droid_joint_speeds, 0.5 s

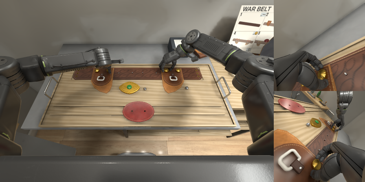R joints 75 32 -90 53 122 -69 -83, 592 -172 33, -2 0 -100, -6 100 0, 30, tips 13 18 105, 20 60 106, 5 60 105, -8 34 55, -18 33 50. L joints 77 36 -99 94 38 -70 92, 593 158 33, 2 -1 -100, -95 -32 -2, 30, tips 13 -17 105, 20 -59 106, 5 -61 105, -8 -33 55, -18 -33 50. Torso joints 796. Base. Head 0 58. Camera 124 0 552, 53 0 -85, 0 -100 0

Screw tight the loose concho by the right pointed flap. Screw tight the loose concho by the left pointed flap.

[0.00, -0.01, 0.01, -0.01, -0.01, -0.02, -0.05, 0.91, 0.000, 0.010, -0.002, 0.001, -0.011, -0.001, 0.000, -0.010, -0.001, 0.000, 0.000, 0.000, 0.000, 0.000, 0.000, 0.05, -0.02, -0.07, -0.01, 0.05, -0.01, 0.06, 0.90, 0.000, -0.011, -0.001, -0.001, 0.015, -0.001, 0.000, 0.011, 0.001, 0.000, 0.000, 0.000, 0.000, 0.000, 0.000, -0.002, 0.000, 0.000, 0.000, 0.00, 0.00]
